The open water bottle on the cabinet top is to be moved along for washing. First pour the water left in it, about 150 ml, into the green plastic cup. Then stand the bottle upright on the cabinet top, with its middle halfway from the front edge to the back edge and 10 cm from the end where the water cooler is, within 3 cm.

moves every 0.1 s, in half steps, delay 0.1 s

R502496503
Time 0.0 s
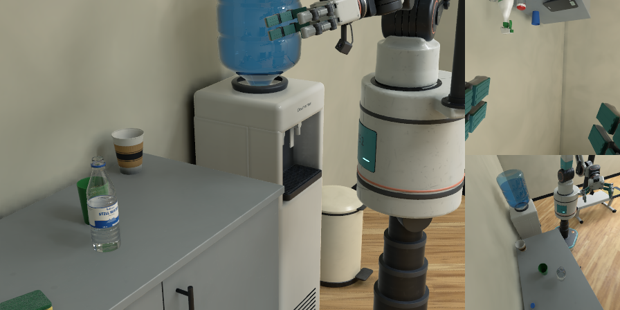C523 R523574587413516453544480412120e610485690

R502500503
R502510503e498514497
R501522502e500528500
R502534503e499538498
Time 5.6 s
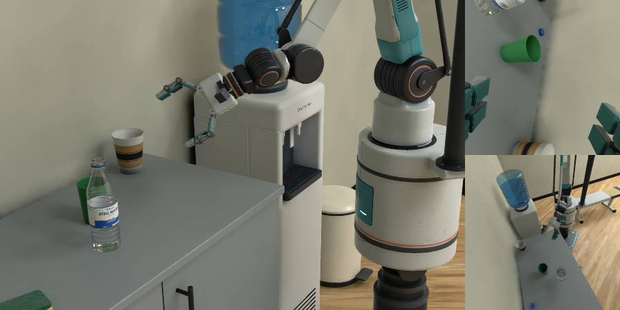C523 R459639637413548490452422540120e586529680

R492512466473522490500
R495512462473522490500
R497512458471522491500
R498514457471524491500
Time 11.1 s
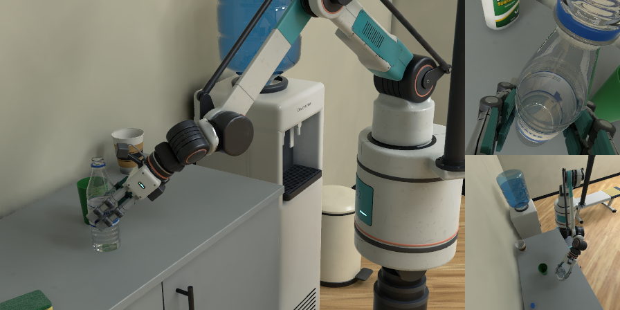C523 R425672585424564506509500600057e548565642

R502472503
R508450511506498498500
R516436523514496495500
R525440538521494492500
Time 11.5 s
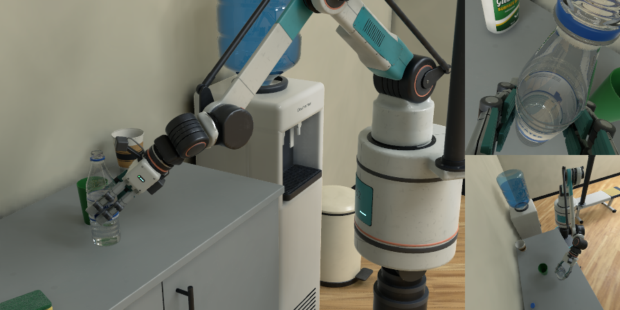C523 R426667586424565507508498600057e550562643

R530456552529492489500
R532470561533492488500
R531478566533492488500
R527486572532490489500
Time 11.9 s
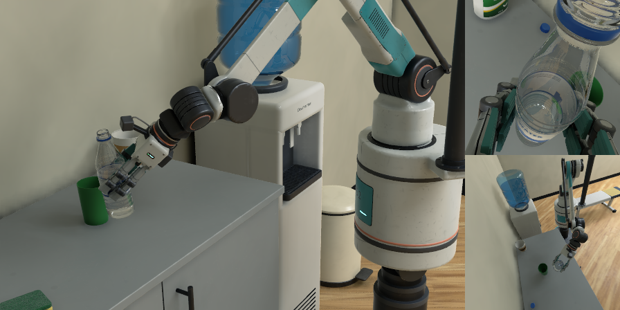C523 R433657598430569518500474597057e557552650

R523490575532490489500
R516496580533490488500
R508502583535490490500
R498506586534490492500
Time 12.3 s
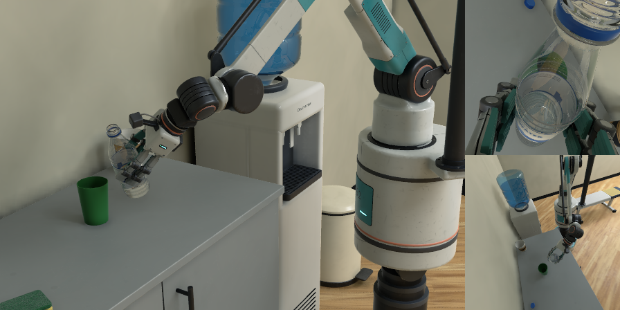C523 R437656614434569530489451587057e558549654

R491510586534490492500
R481516586534490492500
R468520582534492492500
R458526578535494494500
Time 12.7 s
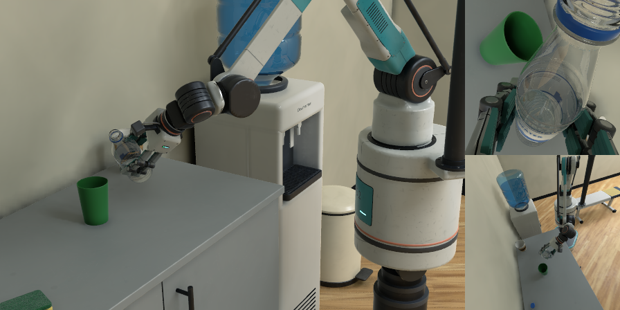C523 R434658631435564540480434572057e555550657

R450532574535496494500
R449532562531498495500
R453530551526500496500
R466522535519500499500
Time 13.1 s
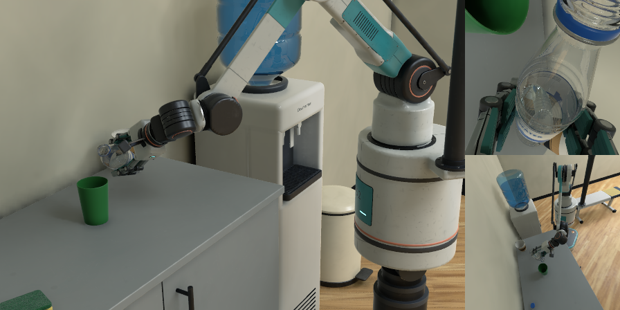C523 R424666647436555553474419552057e544559656

R480512520512500499500
R493502508
R500498503
hold
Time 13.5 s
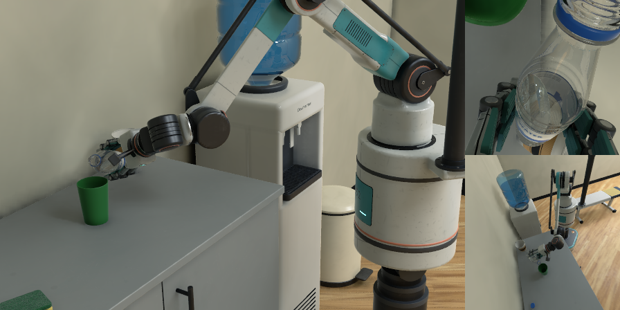C523 R418670652437550559472414544057e538565656

hold
R500494503504500499500
R502490503512500499500
R502484503522500496500
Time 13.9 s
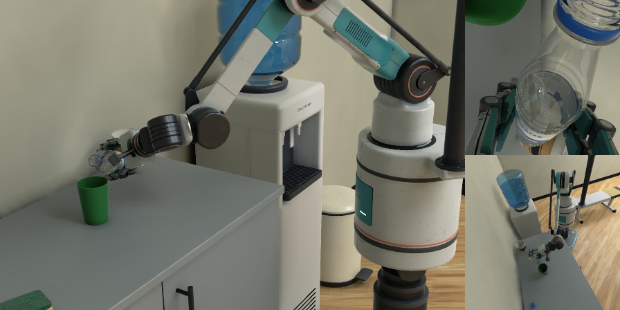C523 R418669652437550560472414543057e538566656

R504478502529500496500
R503478500532500496500
R503476500532500496500
R501478502529500496500
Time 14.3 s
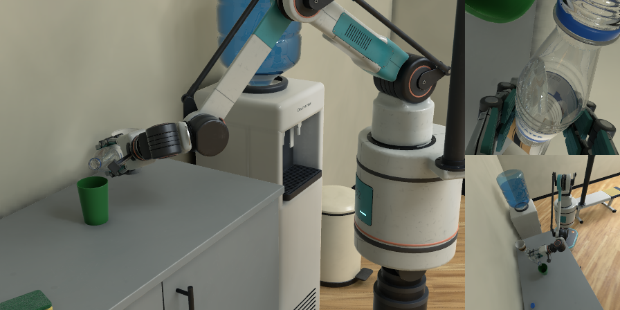C523 R418666652438539568469408524057e537569652

R501478502524500495500
R502480499520500497500
R502480499518500497500
R502484499513500498500
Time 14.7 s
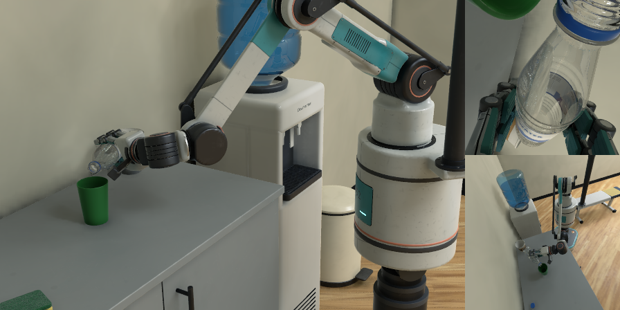C523 R418662652439527575466406506057e536573650

R501486502512500499500
R501488502510500500500
R500490500509500499500
R502490499507500500500
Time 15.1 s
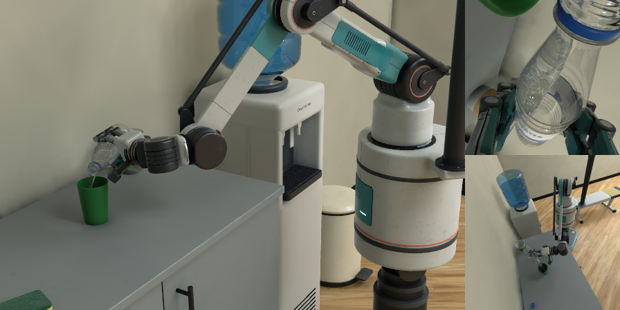C523 R418659651440520577465406497057e535575648

R502490499507500500500
R500488500507500500500
R500488500507500500500
R502490499506500498500
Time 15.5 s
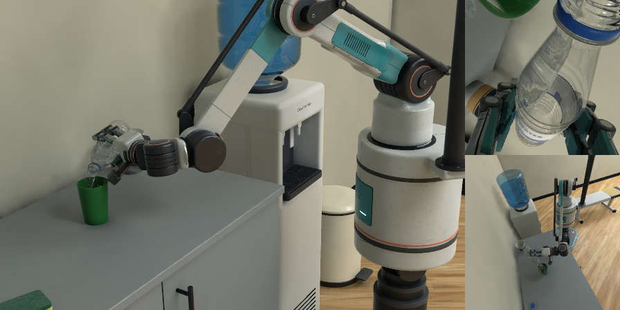C523 R418658650440516578464407491057e535576648

R502490499506500498500
R502490499507500500500
R502490499507500500500
R502490499507500500500
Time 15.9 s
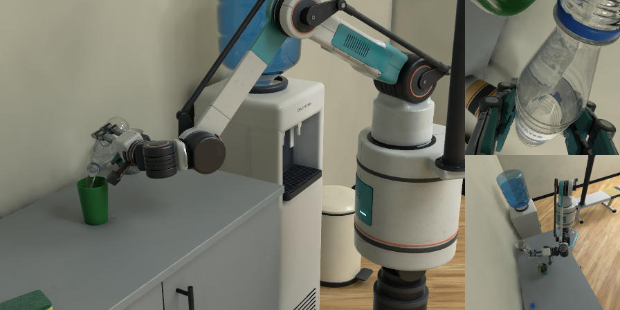C523 R418656650440512579463408486057e534577647

R502490499507500500500
R502490499506500498500
R500490497506500498500
R500488497507500500500
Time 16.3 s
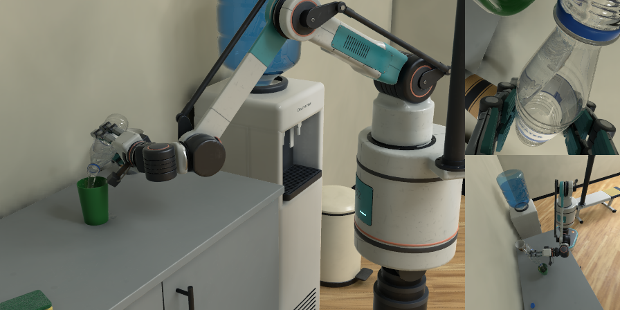C523 R418655649440508580462409481057e534578646

R500488497510500500500
R500488497509500499500
R500486497509500499500
R502486496512500499500
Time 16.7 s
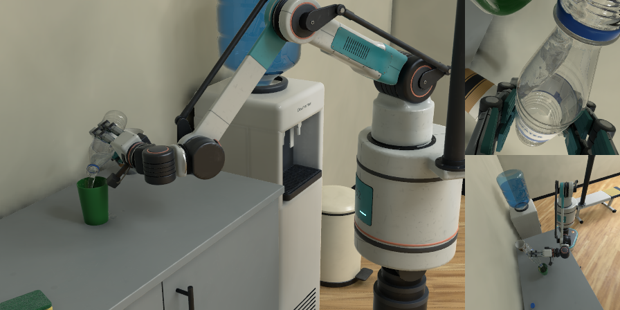C523 R418653648440504580461411475057e534579645

R501486494513500498500
R500484493513500498500
R499484491514500499500
R500484493514500499500
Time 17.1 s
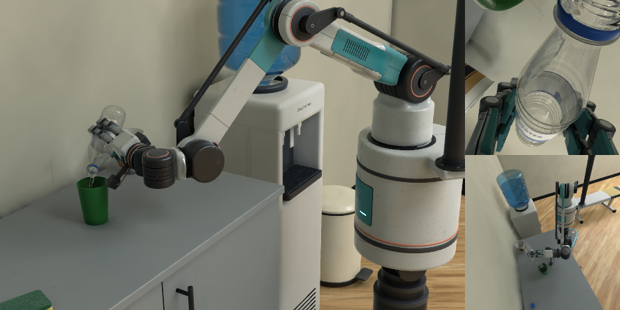C523 R418650646440497580460415466056e533581644

R501486494512500499500
hold
R501496502502500499500
hold
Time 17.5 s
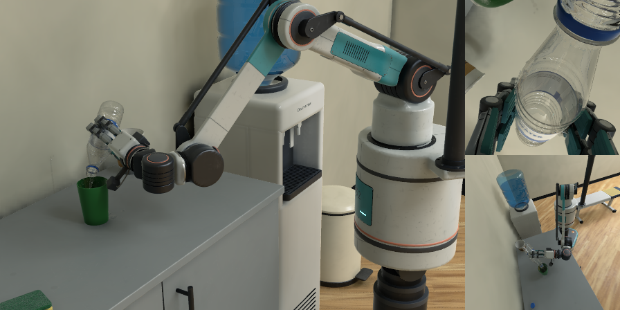C523 R417648644440491580459418460057e533583643

hold
hold
R502502506494500502500
R503508510488500504500
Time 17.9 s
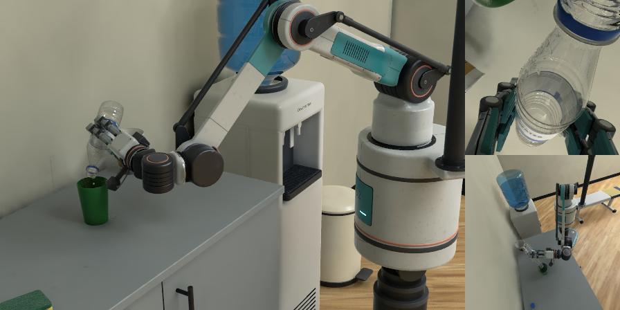C523 R417648644440491580458419459057e533583643

R503514518480500503500
R504522522471500504500
R505528524465500506500
R505530521465500506500
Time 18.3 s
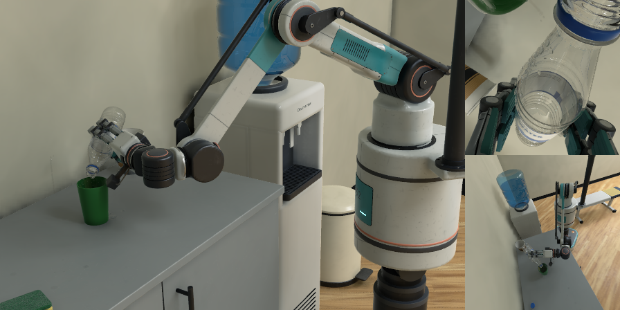C523 R418652647440501580461412472056e533580645

R510526517464500504500
R513522515464500504500
R518516514465498506500
R521512512462498505500
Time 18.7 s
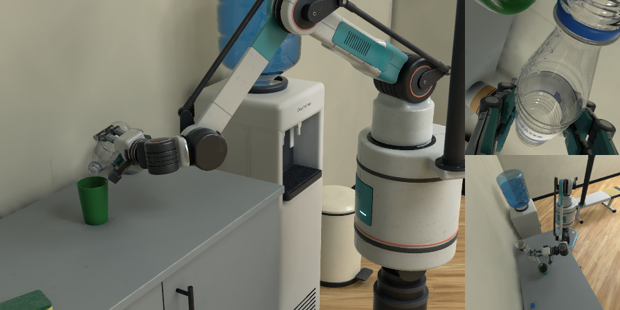C523 R419659651440520577465406497056e536574648

R524506510464496504500
R527504510464494504500
R530502510464494504500
R531498509465494503500
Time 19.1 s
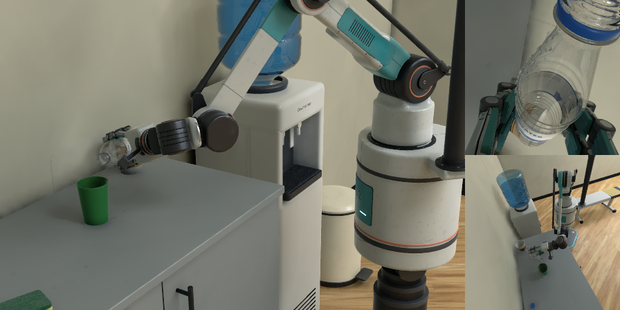C523 R424661653436538567469408523056e541563654

R534496510465492503500
R534496512465490503500
R533494515464490501500
R536492519464490501500
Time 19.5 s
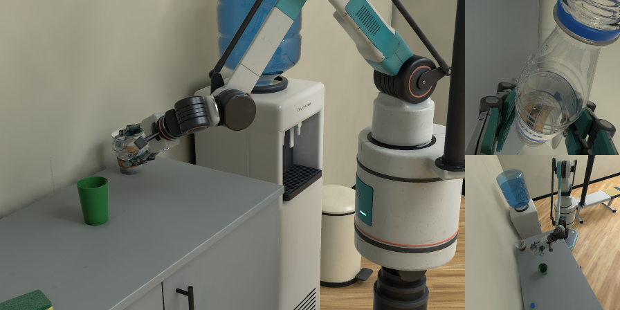C523 R431662655431552550469416545056e550552662

R537492520466490500500
R535492521466490500500
R534490522466488500500
R535490524466488498500
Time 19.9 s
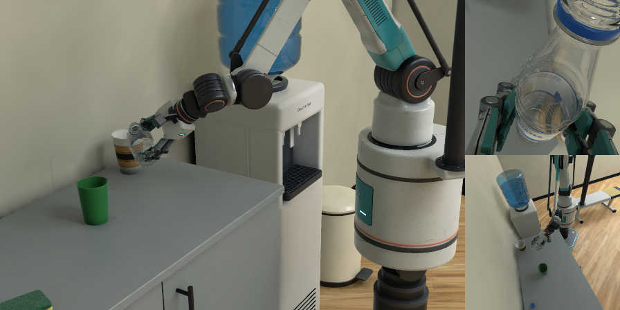C523 R439661658428563529466431564056e559542671

R536492526466490498500
R534492527466490498500
R534492527465488496500
R534494527465488496500
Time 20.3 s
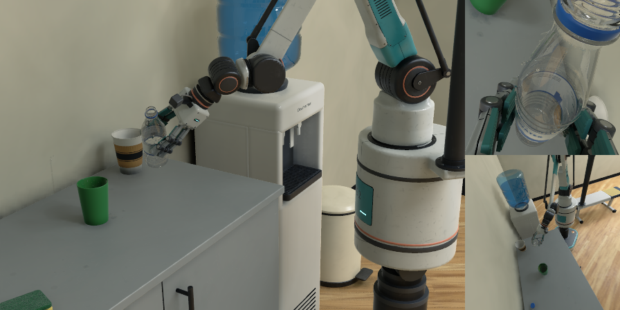C523 R448659664428569502458453578056e570534683

R532494526466490495500
R532496526466490495500
R533498525465490493500
R536502529465490493500
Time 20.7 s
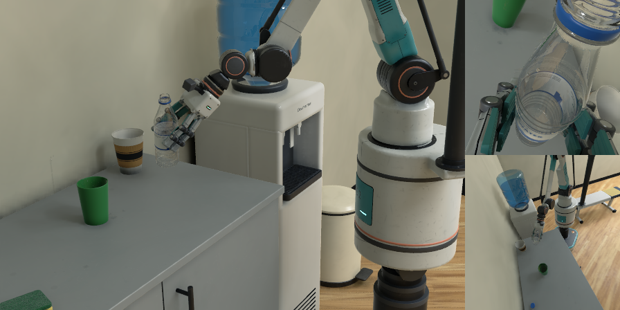C523 R454658669430569481451473583056e573533689

R540510535467488492500
R543522538470488492500
R532538531481492494500
R521550519
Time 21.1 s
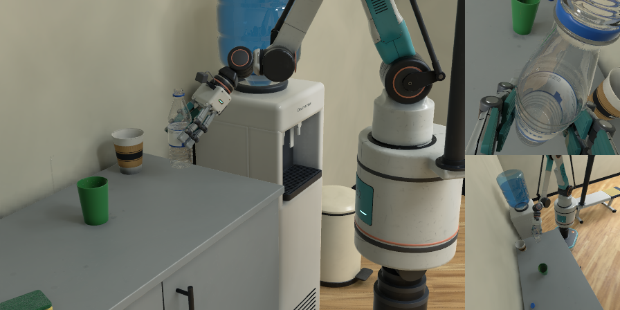C523 R462661676436564458443497582056e570534697

R510544507500498497500
R506530501
R503516500
R502508499
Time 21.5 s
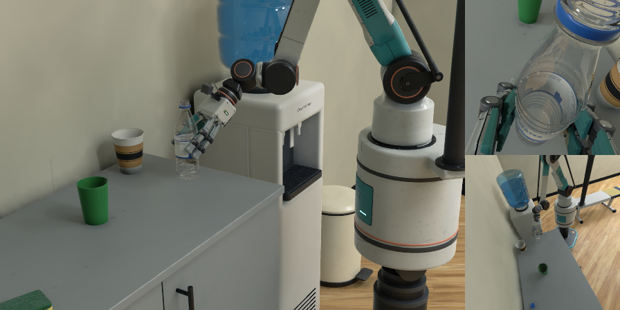C523 R465671679438564455441500581056e560539700

hold
hold
R501498502
hold
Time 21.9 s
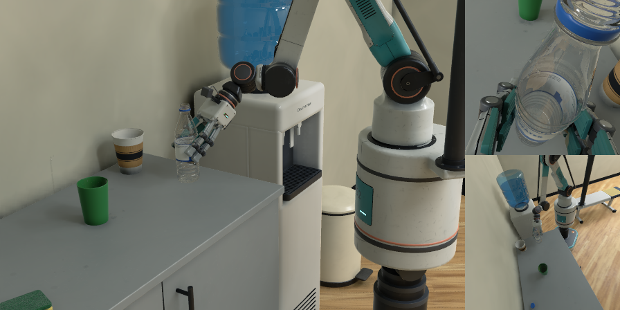C523 R465672679438564455441500581056e559540700

hold
hold
R502498499
R503498498
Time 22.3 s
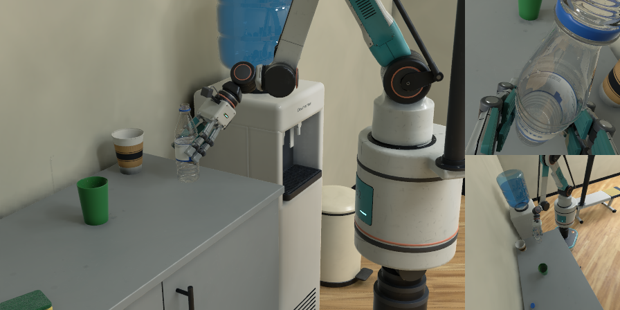C523 R465672679438564455441500581056e559540700

hold
hold
hold
R503498500500500500540
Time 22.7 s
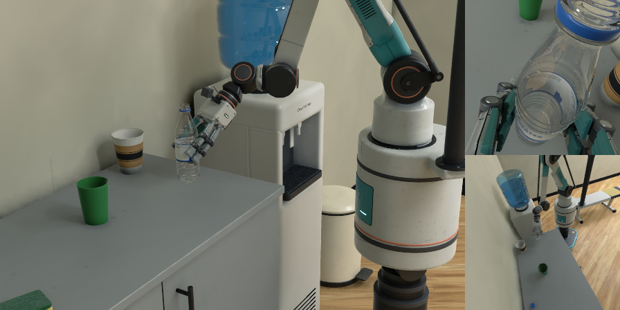C523 R465672679438564455441500581057e559540700

R503498500500500500540
R501498502500500500540
R500498500500500500540
R502498499500500500520
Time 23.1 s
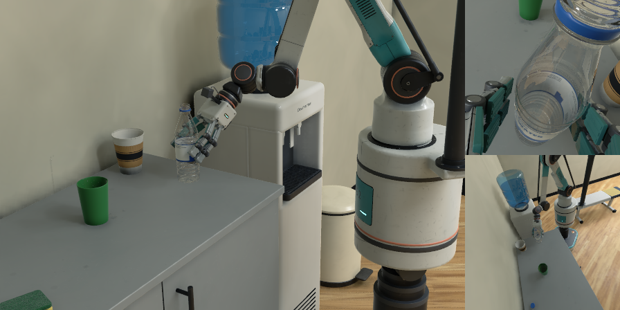C523 R465672679438564455441500581090e559540700

hold
R506494505
R515492511
R530484520
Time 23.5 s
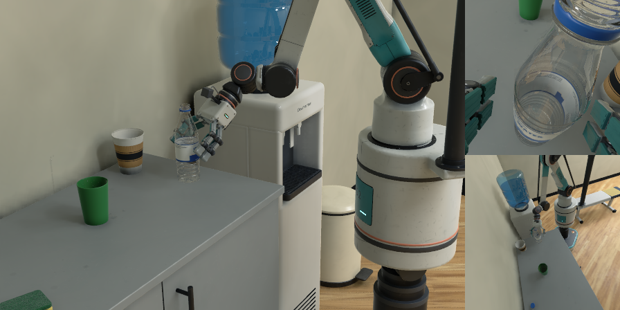C523 R465672679438565455441500581110e559540700

R545472531
R561458542
R568446549
R565440545
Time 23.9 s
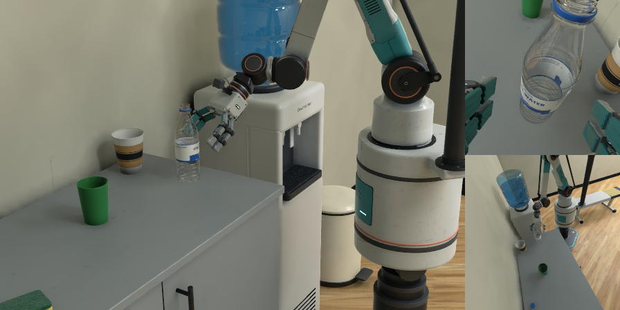C523 R475666686438564455441500581110e569534702

R554442537
R540452528
R525466517
R511480509
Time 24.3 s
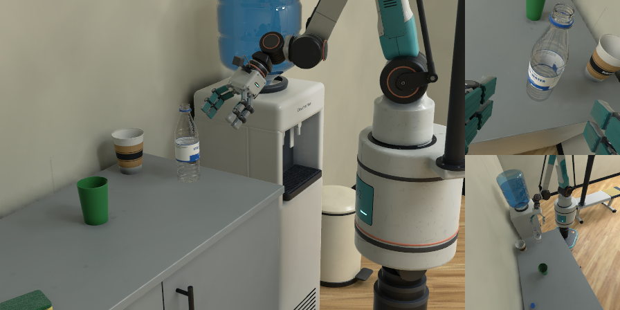C523 R487654694438565455441500581110e590527701

R505492504498500501500
hold
hold
hold
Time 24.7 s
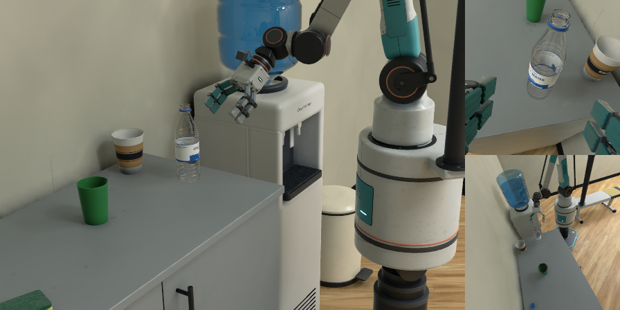C523 R488652695438564455441501581110e594527700

hold
hold
hold
hold
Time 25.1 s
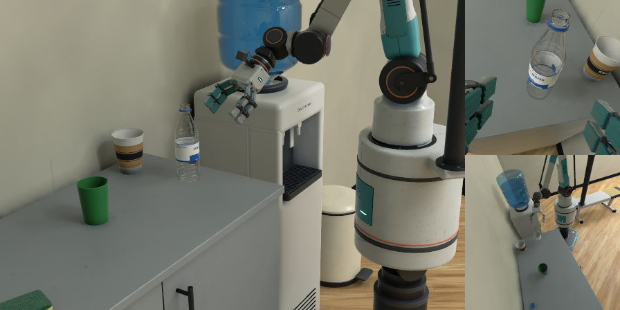C523 R488652695438564455441501581110e594527700

hold
hold
hold
hold
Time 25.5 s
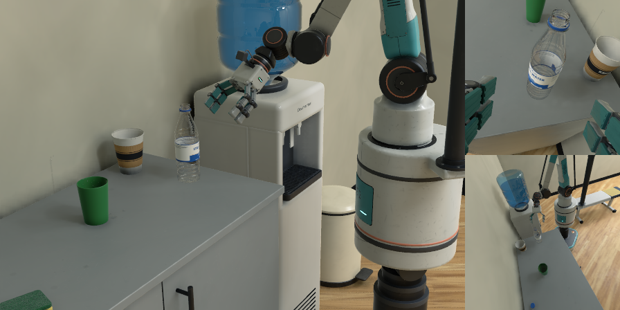C523 R488652695438564455441501581110e594527700

hold
hold
hold
hold
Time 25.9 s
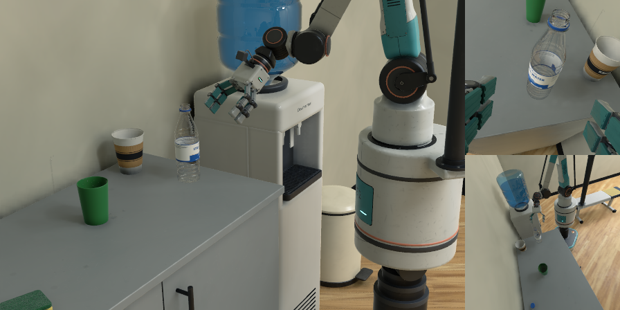C523 R488652695438564455441501581110e594527700

done
